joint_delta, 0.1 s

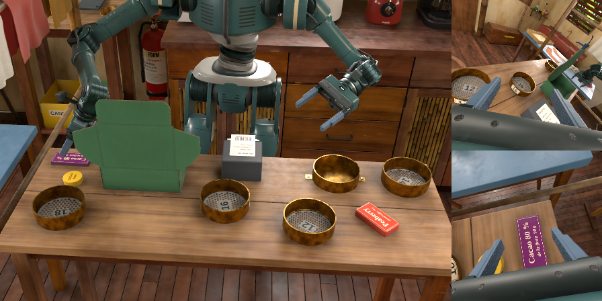R joints 48 52 -59 89 -143 99 113, 483 -432 72, 5 -52 -85, -99 -12 1, 85. L joints -1 45 17 114 -86 61 -23, 474 297 253, 65 -68 -34, -62 -73 29, 88. Torso joints 478. Base. Camera 1724 286 1010, -80 -14 -58, -18 98 1

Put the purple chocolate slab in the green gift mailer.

R479487493451486458510500 L500500500500501500500500
